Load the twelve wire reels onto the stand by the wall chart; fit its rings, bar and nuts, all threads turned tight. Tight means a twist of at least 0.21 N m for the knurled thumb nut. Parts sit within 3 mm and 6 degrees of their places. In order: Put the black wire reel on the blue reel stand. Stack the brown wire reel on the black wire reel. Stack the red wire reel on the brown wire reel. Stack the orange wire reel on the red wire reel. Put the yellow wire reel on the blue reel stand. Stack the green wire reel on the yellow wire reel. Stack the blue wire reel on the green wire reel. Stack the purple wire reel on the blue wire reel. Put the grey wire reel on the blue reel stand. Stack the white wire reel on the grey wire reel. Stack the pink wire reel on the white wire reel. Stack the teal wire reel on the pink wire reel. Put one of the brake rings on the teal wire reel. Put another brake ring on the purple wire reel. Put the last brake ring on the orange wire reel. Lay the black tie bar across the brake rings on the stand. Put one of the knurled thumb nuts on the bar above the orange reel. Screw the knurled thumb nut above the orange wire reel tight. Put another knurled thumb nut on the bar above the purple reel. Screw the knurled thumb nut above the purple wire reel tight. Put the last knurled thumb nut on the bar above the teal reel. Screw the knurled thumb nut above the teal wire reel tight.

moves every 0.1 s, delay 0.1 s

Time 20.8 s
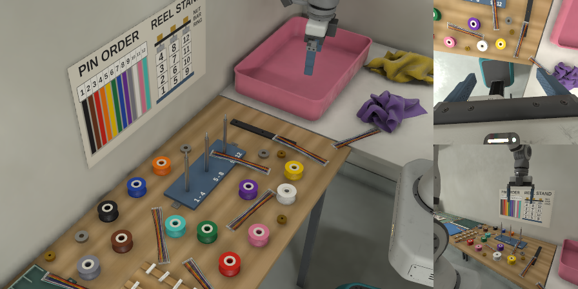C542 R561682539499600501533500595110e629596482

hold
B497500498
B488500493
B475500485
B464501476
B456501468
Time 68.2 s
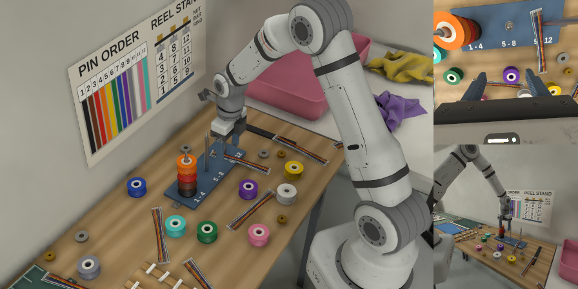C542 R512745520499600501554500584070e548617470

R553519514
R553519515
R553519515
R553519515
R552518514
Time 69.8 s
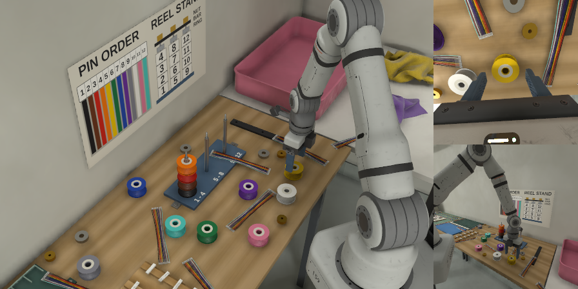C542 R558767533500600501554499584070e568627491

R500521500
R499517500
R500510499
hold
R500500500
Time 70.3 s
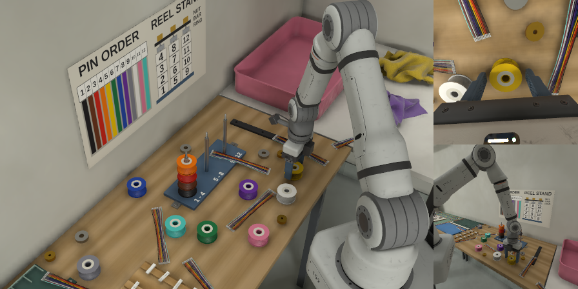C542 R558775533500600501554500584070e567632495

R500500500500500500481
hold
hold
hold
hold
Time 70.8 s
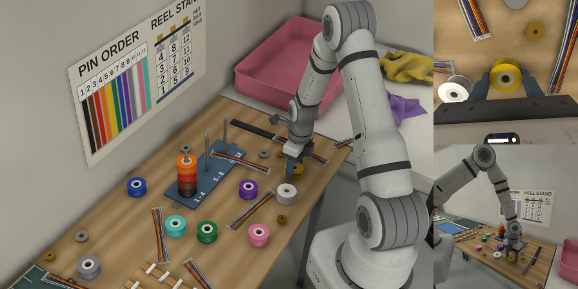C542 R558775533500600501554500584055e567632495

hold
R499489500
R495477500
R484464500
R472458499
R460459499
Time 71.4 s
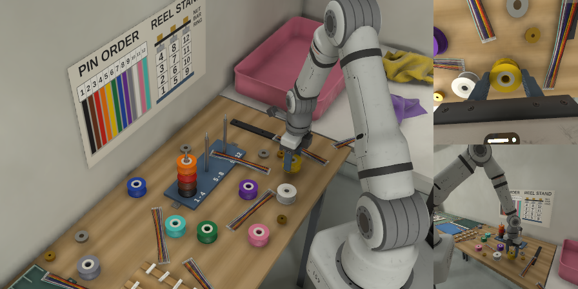C542 R553763533500600501554499584055e566624487

R454464499
R451467499
R450468499
R451468499
R451468500
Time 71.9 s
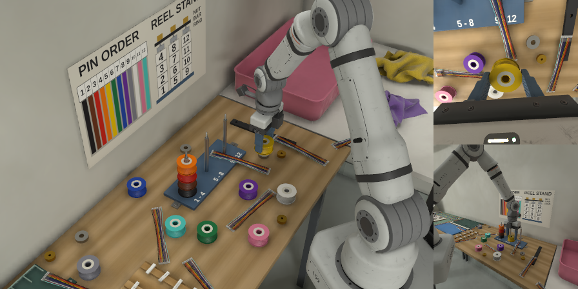C542 R529745532500600501554499584055e556618476

R451468500
R450468499
R448472499
R447478499
R453488499
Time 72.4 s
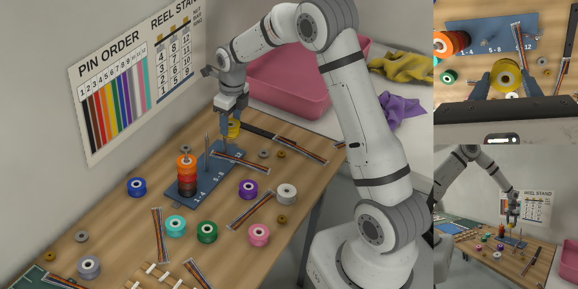C542 R501730532500600501554500584055e547618471

R462496499
R477500499
R489500500
hold
hold
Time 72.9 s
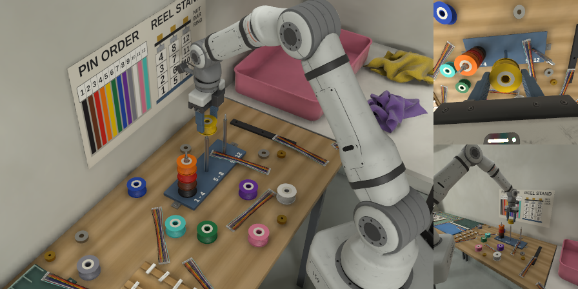C542 R492730532499600500554500584055e542621471

hold
R500508500
R500517500
R500526500
R500527500
R500525500498500497500
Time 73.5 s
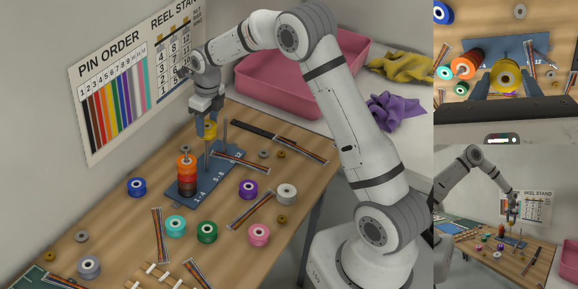C542 R492737532499600500554500584055e539625474

R501522500496500494500
R501521500493500489500
R501521499491500486500
R501521499490500483500
R501519499490500483500
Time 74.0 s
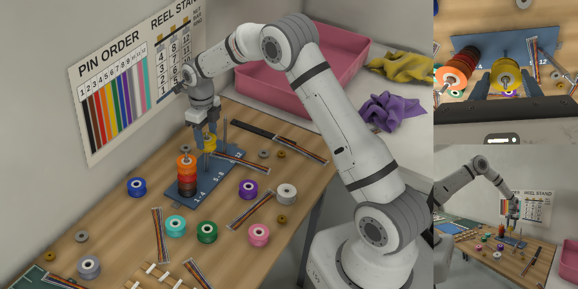C542 R492748532515598490554500584054e531639481

R501516499490500485500
R501515499491500487500
R501518500494500491500
R501523500497500494500
R501529500
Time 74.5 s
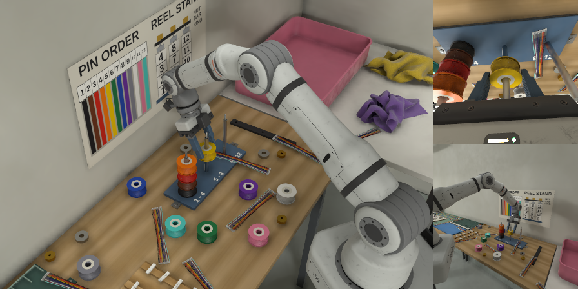C542 R493758532536590476554500584054e523657487

R500533500
R500530500
R500521500
R500510500
hold
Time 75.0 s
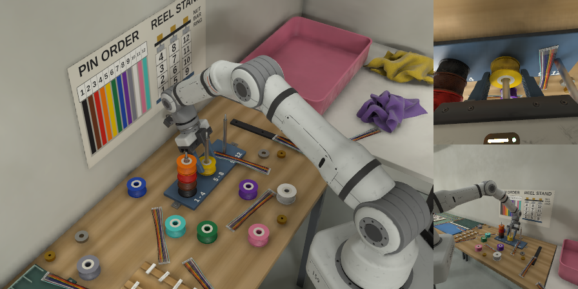C542 R493771532538589476554500584054e521665490

R500500500
hold
hold
R500500500500500500516
hold
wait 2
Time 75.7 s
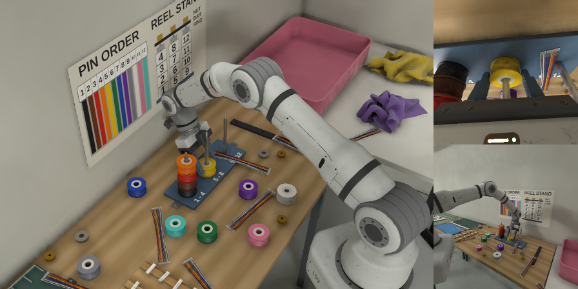C542 R493771532537590476554500584064e521665490

hold
hold
R500494500
R500484500
R500470500
R500458500
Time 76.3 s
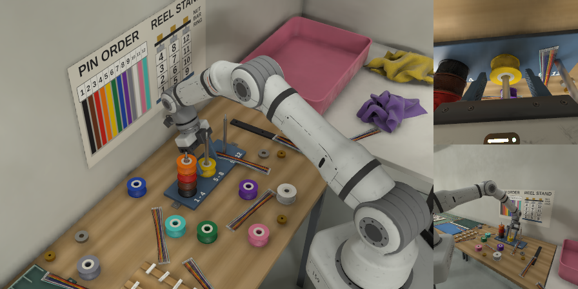C542 R493767532537590476554500584070e522661489

R500455500502500504500
R500460500505500508500
R500466500508500512500
R500468501509500515500
R499468501510500516500
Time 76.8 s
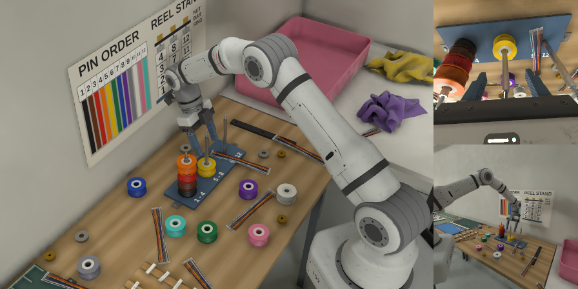C542 R493748532526595483554500584070e530640482

R499468501510500517500
R499474495510500515500
R500484487508501512500
R500497474505500508500
R500511461502500504500
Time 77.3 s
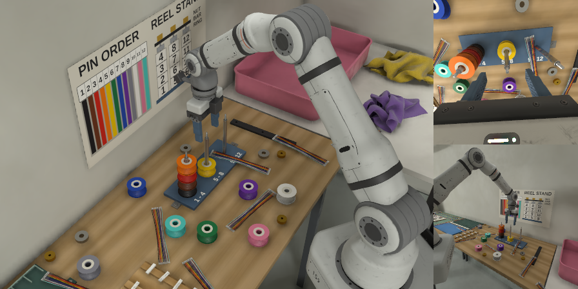C542 R492736529502600499555500584070e540622471

R501520451
R501524448
R502525448500500500500
R502525448
R502524448
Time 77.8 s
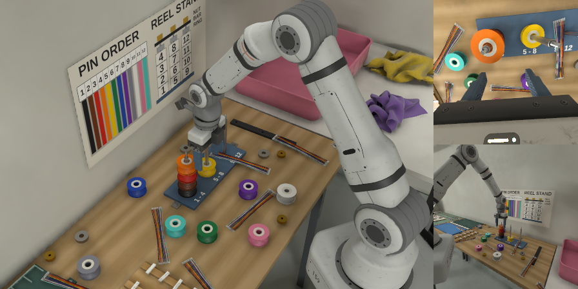C542 R493746505499600501555500584070e537618462

R501524448
R501524449
R502525449
R502526456
R501527469
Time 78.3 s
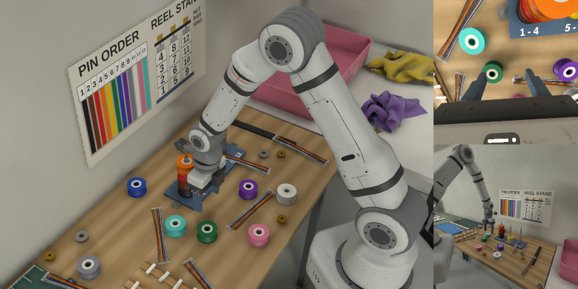C542 R493759479499600501555500584070e529619454

R500522484
R500513494
R500505499
hold
hold
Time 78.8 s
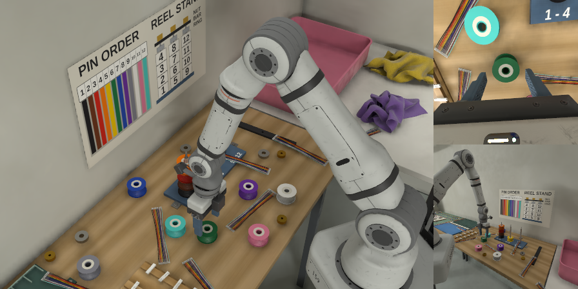C542 R493767472499600500555500584070e525623454

hold
hold
R500508500
R500517500
R500521500
R500517500
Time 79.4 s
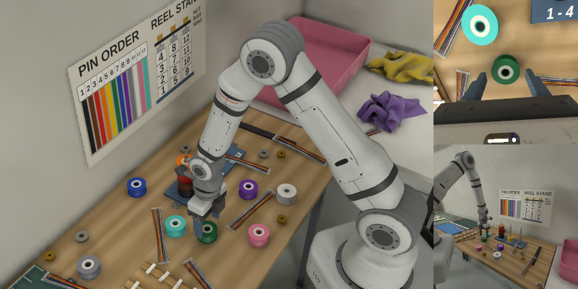C542 R493771473499600500555500584070e522627456

R500510500
hold
hold
R501500500500500500481
hold
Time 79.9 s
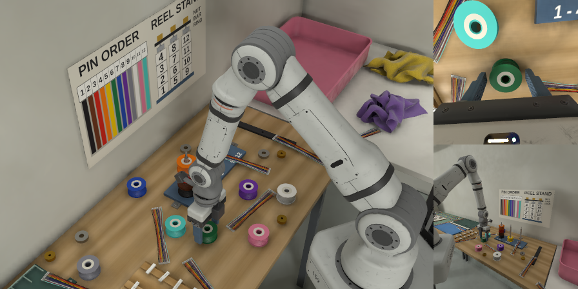C542 R493775473499600500555500584070e520629457

hold
hold
R500499500
hold
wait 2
R500490501
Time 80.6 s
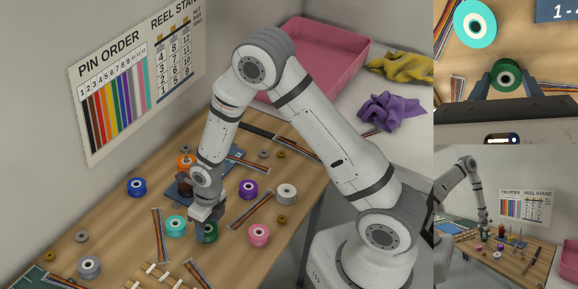C542 R493775473499600500555500584055e520629457

R500478503
R502464512
R504457523
R506457535
R507461541
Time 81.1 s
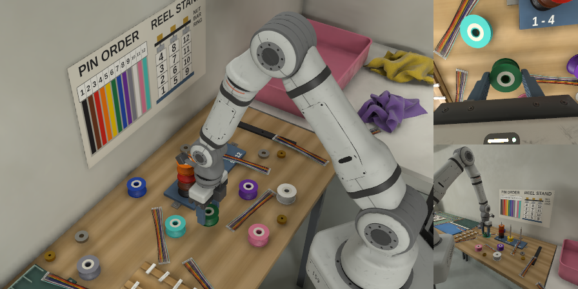C542 R495758481499600500555500584055e532618455

R507464544
R507464544
R507464544
R507464544
R504467546
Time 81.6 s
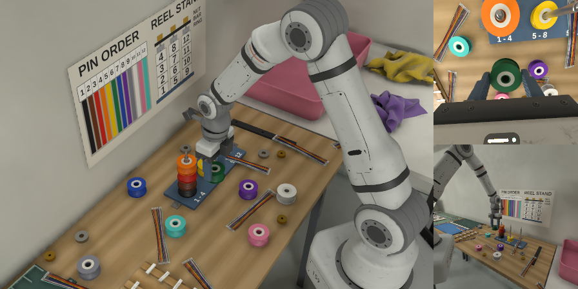C542 R499740503499600500555500584055e543613459

R500471548
R492478550
R486485550
R483493543
R484498533
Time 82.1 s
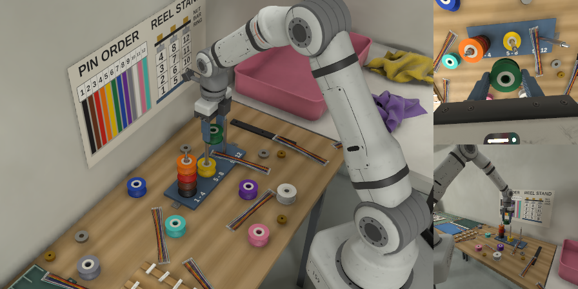C542 R494730528500600500555500584055e543618468

R490500520
R495500509
hold
hold
R500500500
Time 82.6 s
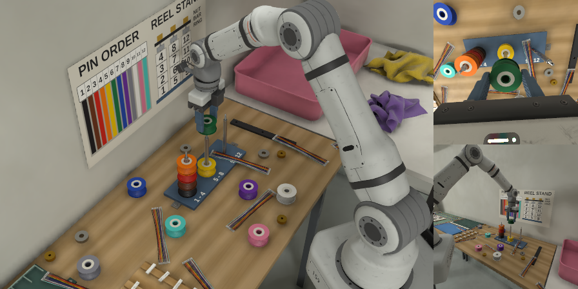C542 R492730532500600500555500584055e542622471

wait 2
R500508500
R500516500
R500525500
R500527500
R500525500498500498500
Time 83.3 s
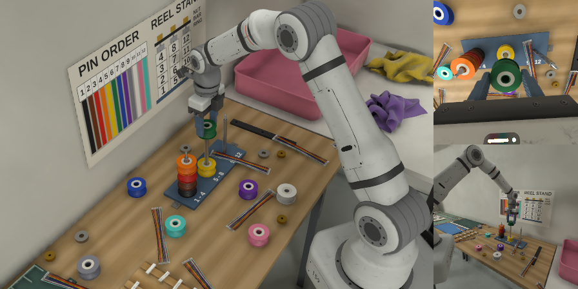C542 R492739532500600500555500584055e539625474

R500522499496500494500
R501521500493500489500
R501521499491500485500
R502521499490500484500
R502520500490500484500
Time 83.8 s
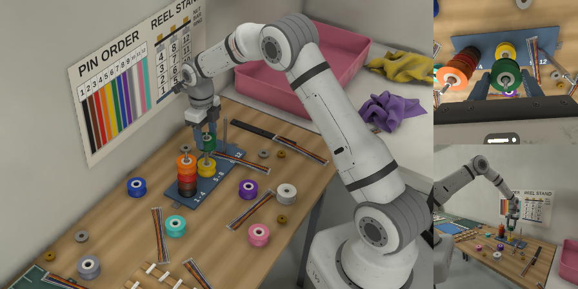C542 R492748532515598490555500584056e531639482

R501517499490500485500
R501515499492500486500
R501519500494500490500
R501522500497500495500
R501522500
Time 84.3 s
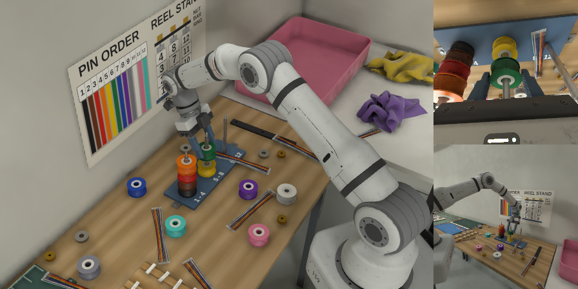C542 R493757532536590476555500584056e523657487

R501518500500500499500
R500510500
hold
hold
hold
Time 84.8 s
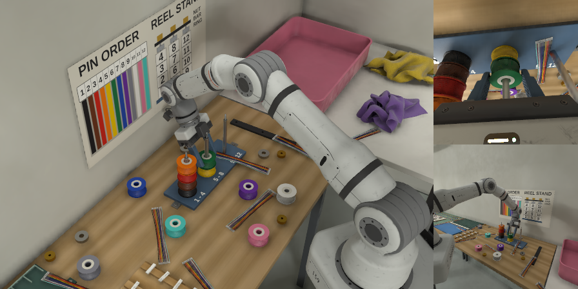C542 R493764532537590476555500584055e522660488

R500500500499500500515
hold
hold
hold
hold
hold
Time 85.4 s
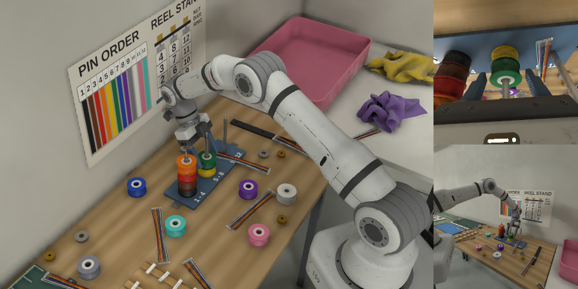C542 R493764532537589475555500584070e522661489

R500494500
R500484500
R500474500502500502500
R500468500504500505500
R500466500506500509500
R500467501508500513500
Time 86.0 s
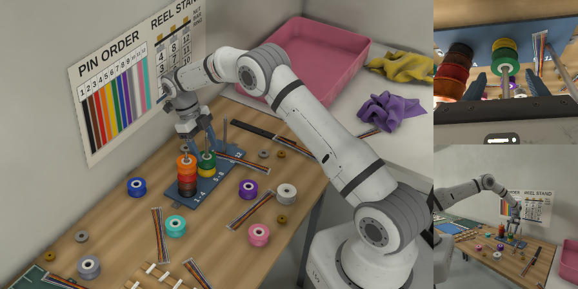C542 R493753532533592478555500584070e526649485

R499468501509500516500
R499468501510500517500
R497471500510500516500
R494475498509500514500
R484487494507500511500
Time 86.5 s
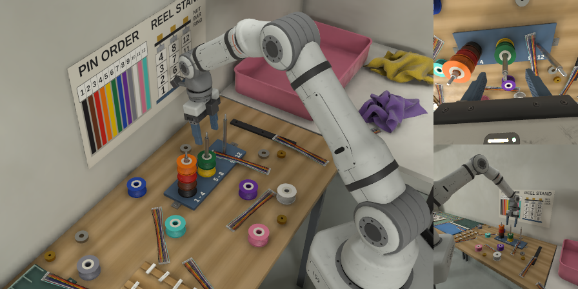C542 R492738532508600494555500584070e537627475

R471503489505500507500
R460517485
R454524483
R453526482
R453526482
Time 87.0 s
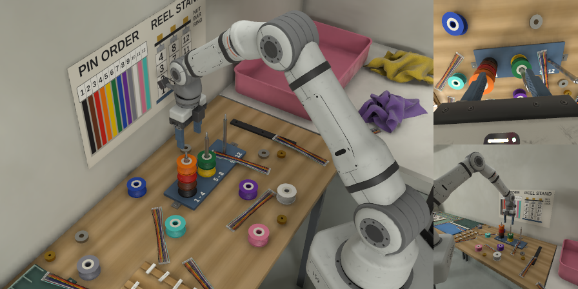C542 R473744525500600500555500584070e528633472

R452526482
R452527482500500501500
R453527482
R454526482
R461526485
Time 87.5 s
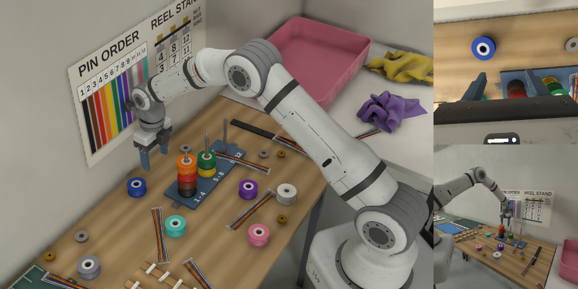C542 R449757516499600500555500584070e513649470

R473527489
R486523494
R495514498
R499505500
hold
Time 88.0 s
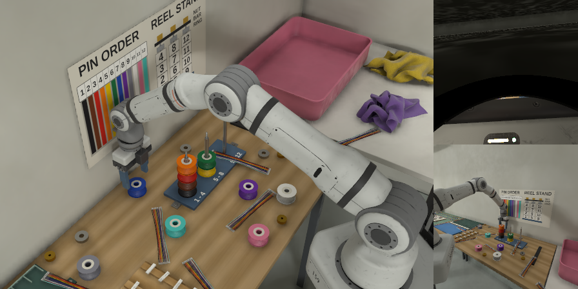C542 R441766513499600500555500584070e507659470

hold
R500509500
R500517500
R501521500
R500517501
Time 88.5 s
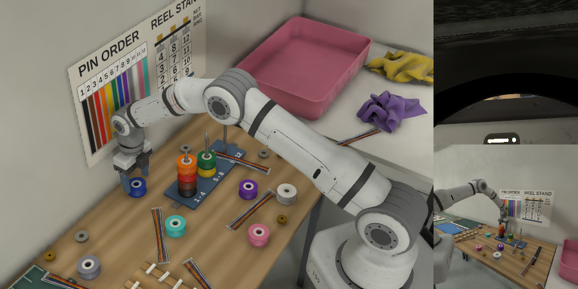C542 R441772513499600500555500584070e506662470

R501510500
R500504500
hold
R500500500500500500480
R500500500
hold
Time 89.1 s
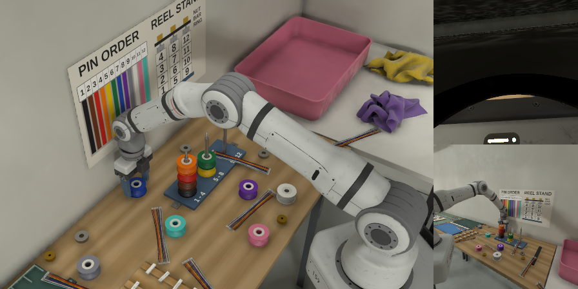C542 R441774513499600500555500584063e505664471

hold
hold
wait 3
R501490500
R502479501
R508465506
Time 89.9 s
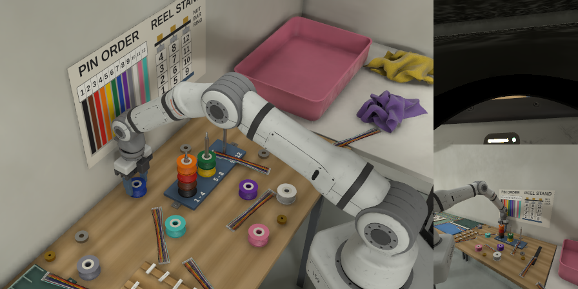C542 R441772513499600500555500584054e506661470

R517458511
R525456517
R531459519
R534462521
R534462522
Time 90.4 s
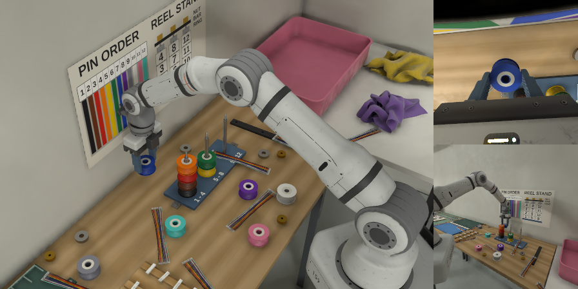C542 R452753520499600500555501584054e517645472

R534462522
R535463521
R538467519
R542471517
R547478512
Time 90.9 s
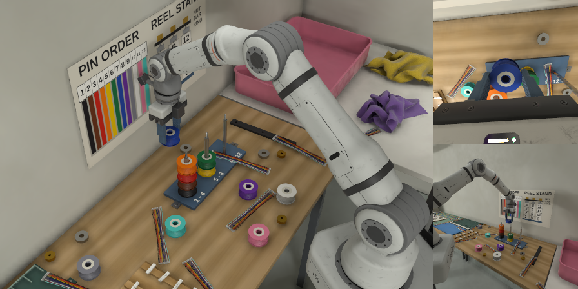C542 R472734531499600500555500584054e530631473

R549485507
R544493502
R534498499
R520500498
R509500499
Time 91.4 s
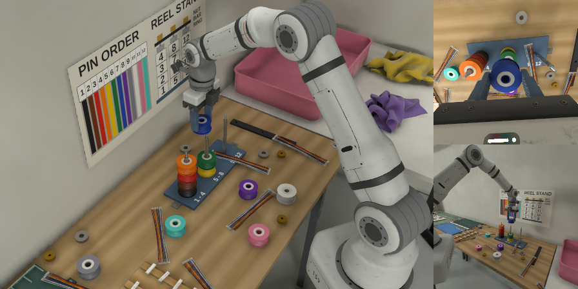C542 R492730532499600500555500584054e541622472

hold
hold
hold
hold
R500507500
R500516500
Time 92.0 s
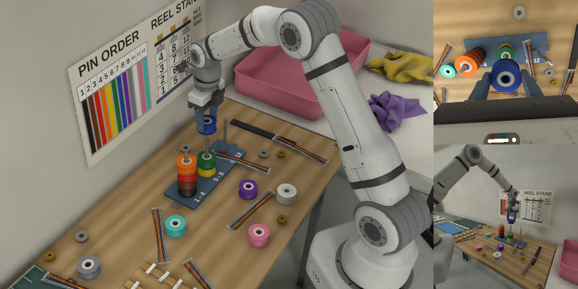C542 R492731532499600500555500584054e541622472

R500524500
R500527500
R500529500
R500531500
R500532500
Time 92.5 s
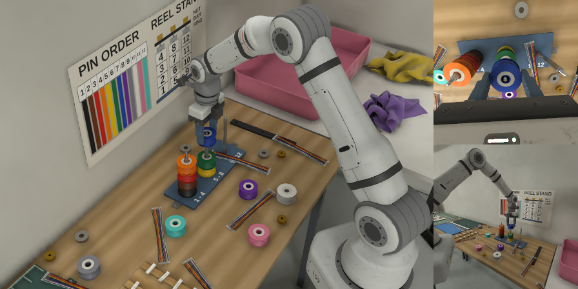C542 R492744532499600500555500584054e538628476

R500533500
R500527500
R500519500
R500509500
hold
